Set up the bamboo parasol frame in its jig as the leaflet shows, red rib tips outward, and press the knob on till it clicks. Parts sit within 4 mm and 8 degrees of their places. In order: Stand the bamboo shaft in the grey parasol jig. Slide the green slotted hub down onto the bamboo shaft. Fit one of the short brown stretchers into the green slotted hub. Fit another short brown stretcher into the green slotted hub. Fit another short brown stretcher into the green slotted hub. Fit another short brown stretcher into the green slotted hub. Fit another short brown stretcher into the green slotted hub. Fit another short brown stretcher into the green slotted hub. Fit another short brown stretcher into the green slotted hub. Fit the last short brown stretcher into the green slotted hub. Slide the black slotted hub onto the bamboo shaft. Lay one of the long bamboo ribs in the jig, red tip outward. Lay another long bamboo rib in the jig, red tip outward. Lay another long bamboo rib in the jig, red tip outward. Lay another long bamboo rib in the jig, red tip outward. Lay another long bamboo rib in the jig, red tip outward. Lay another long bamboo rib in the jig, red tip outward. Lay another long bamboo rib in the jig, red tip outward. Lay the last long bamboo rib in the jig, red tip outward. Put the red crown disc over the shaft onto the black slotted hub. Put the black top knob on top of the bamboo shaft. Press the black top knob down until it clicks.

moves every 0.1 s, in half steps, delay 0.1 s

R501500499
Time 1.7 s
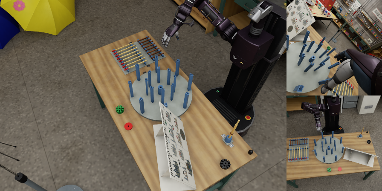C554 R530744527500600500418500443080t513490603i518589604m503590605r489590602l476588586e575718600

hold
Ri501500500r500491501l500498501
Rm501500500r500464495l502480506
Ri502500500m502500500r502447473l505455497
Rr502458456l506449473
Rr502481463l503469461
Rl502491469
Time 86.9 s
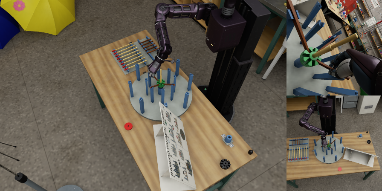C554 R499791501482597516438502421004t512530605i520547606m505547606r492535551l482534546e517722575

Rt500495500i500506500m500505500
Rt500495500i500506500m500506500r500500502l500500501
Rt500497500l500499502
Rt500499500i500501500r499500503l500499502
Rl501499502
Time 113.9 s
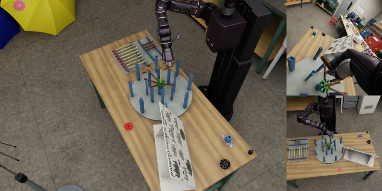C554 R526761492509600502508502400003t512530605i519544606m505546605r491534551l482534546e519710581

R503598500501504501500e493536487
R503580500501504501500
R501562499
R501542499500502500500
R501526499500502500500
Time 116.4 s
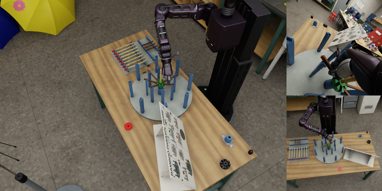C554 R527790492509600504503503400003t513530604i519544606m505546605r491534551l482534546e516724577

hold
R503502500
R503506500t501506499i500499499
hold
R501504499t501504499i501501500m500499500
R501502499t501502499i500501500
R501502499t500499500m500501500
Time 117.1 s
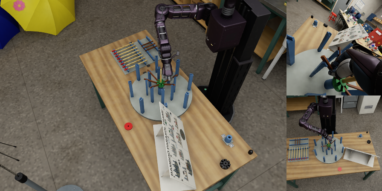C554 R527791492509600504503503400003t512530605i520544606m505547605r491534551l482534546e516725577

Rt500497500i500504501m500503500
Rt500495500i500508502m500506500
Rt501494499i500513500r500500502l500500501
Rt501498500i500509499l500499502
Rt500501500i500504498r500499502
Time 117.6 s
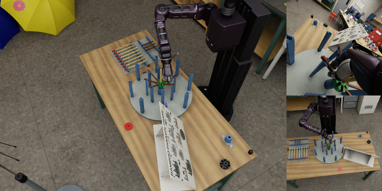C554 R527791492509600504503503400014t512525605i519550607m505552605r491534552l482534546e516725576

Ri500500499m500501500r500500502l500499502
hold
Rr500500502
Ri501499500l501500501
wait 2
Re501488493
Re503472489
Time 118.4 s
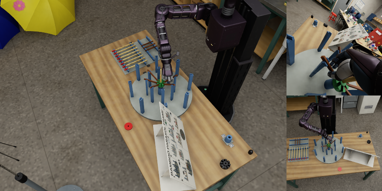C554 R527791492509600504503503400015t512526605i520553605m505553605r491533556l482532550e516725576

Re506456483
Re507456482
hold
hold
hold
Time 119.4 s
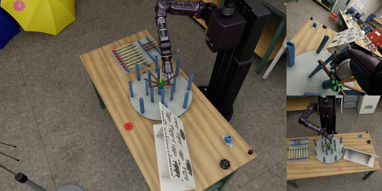C554 R527782492509600503503503400015t512526605i520553605m505553605r491533556l482532550e518712575

R486432562494492508500e510472581
R477470590494490511500e510496603
R471500605494488514500e512518612
R471522610497488514500e518528612
R470528609499488516500e525530608
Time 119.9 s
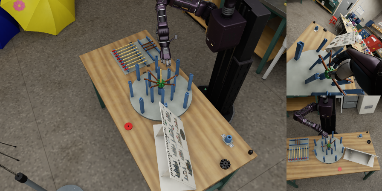C554 R522769508502600499510499400015t512526605i520553605m505553605r491533556l482532550e521708595

R471530607499488516500
R471530607499488516500
R471530610499488516500
R471532610499488516500
R471534607499490516500e556536579
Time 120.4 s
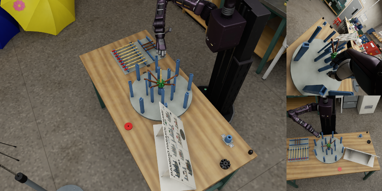C554 R514777536489599496520499402015t512526605i520553605m505553605r491533556l482532550e530717621

R471538605499490516500e558532569
R471542602497488514500
R473546603497488514500
R470548603497490514500
R471548602497490514500
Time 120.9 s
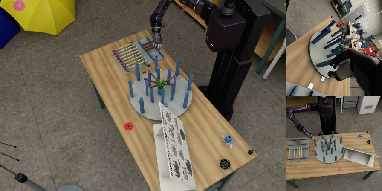C554 R506787562477597491529499404015t512526605i520553605m505553605r491533556l482532550e544727639

R473548600496488513500
R471546602494488514500
R470548603496488516500
R471548602496490516500
R473548600497490514500
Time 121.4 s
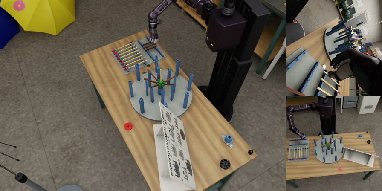C554 R499799588467593484538498408015t512526605i520553605m505553605r491533556l482532550e555733646

R471546602497490514500
R473542592497490514500e486512491
R476538581497490511500
R481536561499492510500
R487534544499494507500
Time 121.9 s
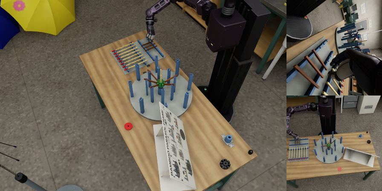C554 R492809612458588477546499411015t512526605i520553605m505553605r491533556l482532550e553736645

R494526525
R497518511e496520493
R501508501e503518500
R501504499e506510500
hold
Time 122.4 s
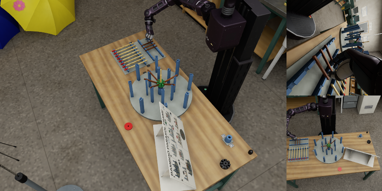C554 R490816619456587475549500413015t512526605i520553605m505553605r491533556l482532550e551741643

hold
hold
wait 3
Re494494497
hold
Re489488494
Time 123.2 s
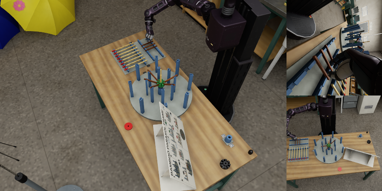C554 R490816619456587476548500413015t512526605i520553605m505553605r491533556l482532550e551741643

hold
hold
hold
hold
R500514500
R499530501
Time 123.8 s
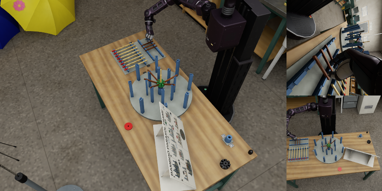C554 R490816618456587476548500413015t512526605i520553605m505553605r491533556l482532550e549739642

R499538501
R499534499e493532487
R501524499501502501500
R501514499
R501504499
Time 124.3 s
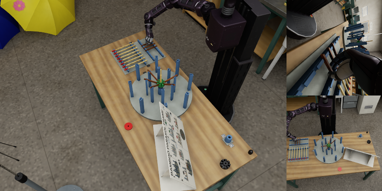C554 R489824619456587476548500412015t512526605i520553605m505553605r491533556l482532550e547745640

hold
hold
Rt500506500i500494500m500495500
hold
R501500499t500506500i500494500m500495500
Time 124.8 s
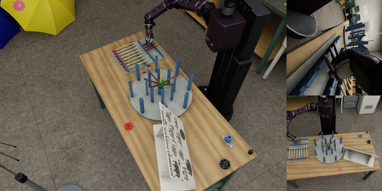C554 R489824619456587476548500412009t512528605i520550606m505551606r491533556l482532550e547746640

Rt500505500i500494500m500494500
Rt500502500m500494500
Rt500503499i499497499m500499499
Rt501507497i498497498m500499498r500501498l500501499
Rr500500498l500500498
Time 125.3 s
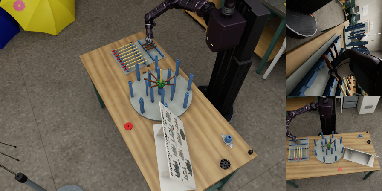C554 R489824619456586476548500412003t512530605i521546606m506546606r491533556l482532550e547746640

Rr500500497l500500498
Rl500500498
hold
hold
R503474497t501505499m499497499r500501499l500501499e513496513
R503450492500498500500e524484521
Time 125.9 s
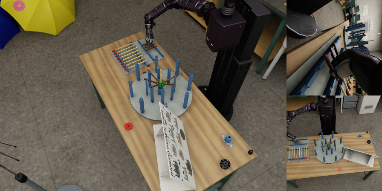C554 R489824619456587476548500412002t512532604i520546606m506547605r492534552l482533547e547746639

R510434467503496497500e530474527
R517432438504494493500
R521432414507492490500
R524436402507492487500
R526438398509490486500
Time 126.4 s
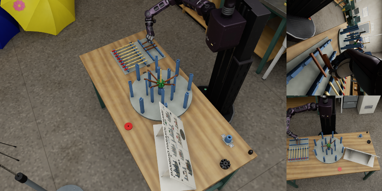C554 R492810609460589477551501414003t512531605i520546606m505547605r492535552l482534546e553740645

R527440400509490486500
R527440400507490487500
R529440398507490487500
R527440397507490487500e458484472
R527440397509490486500
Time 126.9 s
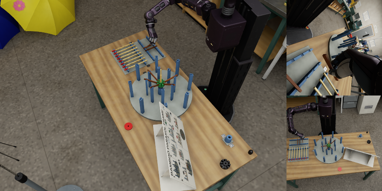C554 R499796584471594481558502419003t512531605i520546606m505547605r492535552l482534546e549736643

R527440400509490486500
R529438398509490486500e445480450
R529440398507492487500e442476442
R527442397509492489500e444474435
R529444395509490489500e444474426
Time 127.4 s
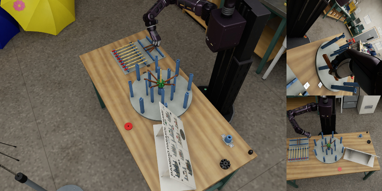C554 R506781559484598487565501424003t512531605i520546606m505547605r492535552l482534546e536731632

R527444397510490490500e446468421
R529446398511490489500e451466414
R529444395511490489500t500506498i500497499r500500499
R530446394510490487500
R530444394510490490500e469454390
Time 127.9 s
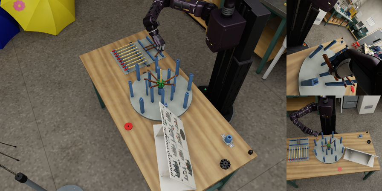C554 R512767534494600496571501429002t512531605i520546606m505547605r492535551l482534546e523723611

R530444394510490490500e480448390
R529450398510492490500e488456385
R527474405510492490500e493482394
R524508422507494493500e496500411
R516556453504498496500
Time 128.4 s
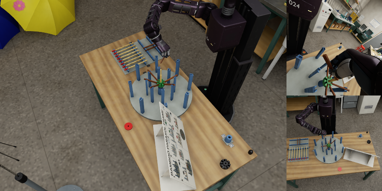C554 R519755509503600505576501435002t512532604i520546606m505547605r492534551l482534546e518714582

R507592482503504500500
R503602497
R504594501500504503500e496544507
R503576500e497534500
R503560500500504503500
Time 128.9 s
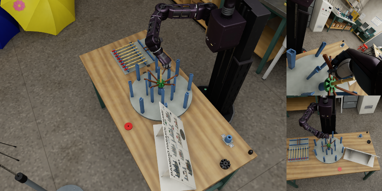C554 R521775503505600508576501435002t512532604i520546606m505547605r492534551l482534546e516724576

R504540499
R503524500
hold
R501502499
hold
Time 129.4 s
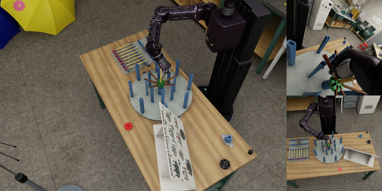C554 R521784503504600508575502434002t512532604i520546606m505547605r492534551l482534546e516728576

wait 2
R504502499499498501500
R506506500496496501500
R506506500496496501500
R504506501
R503504500500498500500
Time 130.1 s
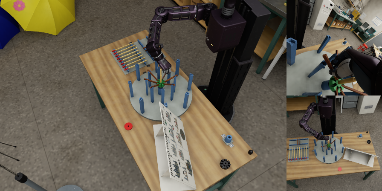C554 R521786504503600505576501435002t512532604i520546606m505547605r492534551l482534546e516729577

hold
hold
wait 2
R503504497
R501510499499502501500
R503514500
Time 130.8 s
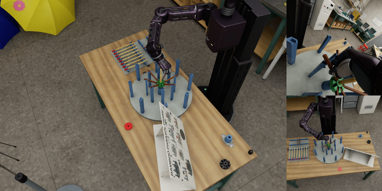C554 R522787503503600506577501436002t512532604i520546606m505547605r492534551l482534546e516730577

R503514500
R501512499
R501508499
R501504499
hold
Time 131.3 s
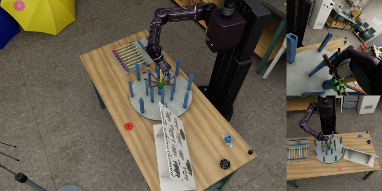C554 R521790504503600505576501435002t512532604i520546606m505547605r492534551l482534546e516732577

hold
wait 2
R503502497
R503506497
R501506499
R501504499t501504499m500498499
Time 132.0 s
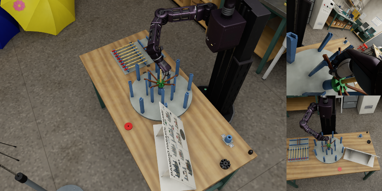C554 R521791503503600505576501435002t512532604i520546606m505547605r492534551l482534546e516732577

Rt500501500i500499500m500499500
Rt500499500i500501500m500501500
R503500500t500497500i500503500m500503500
Rt500495500i500505500m500505500
Rt500495500i500506500m500505500r500500502l500500501
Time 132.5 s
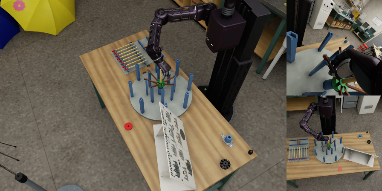C554 R521791504503600505576501435007t512529605i521548606m505549606r492534551l482534546e516733577

Rt501497500r500499502
Ri499502500r500499503l500500501
Rr500500502l500500501
Rr500500502l500500501
Rl500500501
Rr500500501l501499502
Rl501499502
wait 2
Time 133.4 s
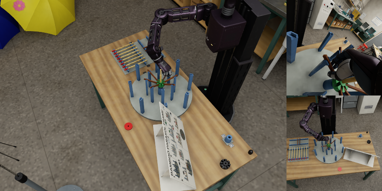C554 R521791504503600505576501435015t513525605i520553606m505553606r492534555l482533550e516733577

R503474497
R503446497
R501416499e500448503
R503402500e503436506
R503396500
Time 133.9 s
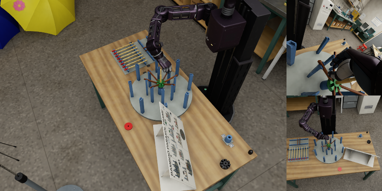C554 R521780503503600505576501435015t513525605i520553606m505553606r492534555l482533550e516728577

R504402499
R503420497
R501436499
R501456499
R501474499
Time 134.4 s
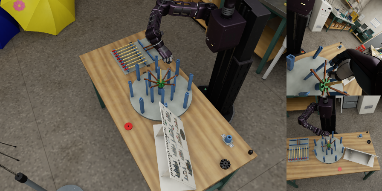C554 R521759504503600505576501435015t513525605i520553606m505553606r492534555l482533550e517716578

R503488497e501490496
Re501492499
R504498499
hold
hold
hold
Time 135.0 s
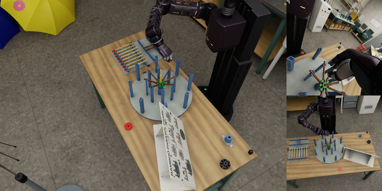C554 R521757504503600505576501435015t513525605i520553606m505553606r492534555l482533550e518714578

B497503501
B487510504
B475520508
B467526511
B468526511
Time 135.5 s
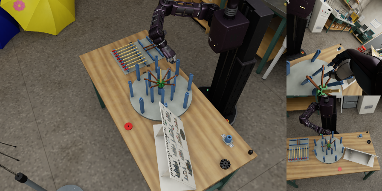C554 R529757499503600505577501436015t513525605i520553606m505553606r492534555l482533550e523714574

B476519508
B489509504
hold
hold
hold
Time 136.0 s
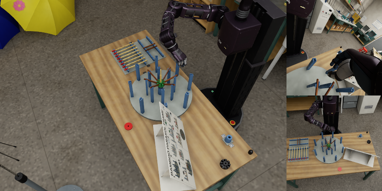C554 R540757493503600505578501438015t513525605i520553606m505553606r492534555l482533550e534714567

R507498496500500500500
hold
hold
R500500500
hold
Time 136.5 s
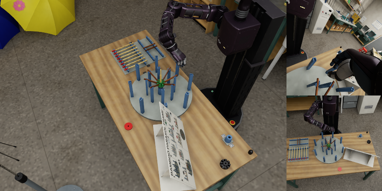C554 R540757493503600505578501438015t513525605i520553606m505553606r492534555l482533550e534714567

hold
hold
Re503488500
Re506476497
Re508466497
Re510464496
